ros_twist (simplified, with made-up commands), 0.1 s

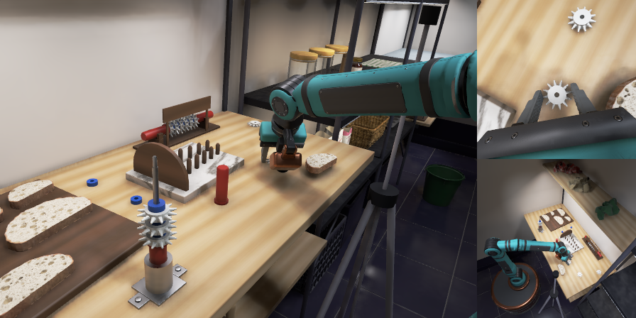R 534 -335 16, 22 -42 -88, -89 -46 0, 55. Base. Camera 287 556 430, 34 -84 -42, -92 -40 6

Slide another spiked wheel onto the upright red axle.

twist: {linear: {x: 0.003, y: 0.090, z: 0.143}, angular: {x: 0.00, y: 0.00, z: -0.04}}
gripper: {position: 0.045}
cmd_vel: {linear: {x: 0.000, y: 0.000}, angular: {z: 0.00}}
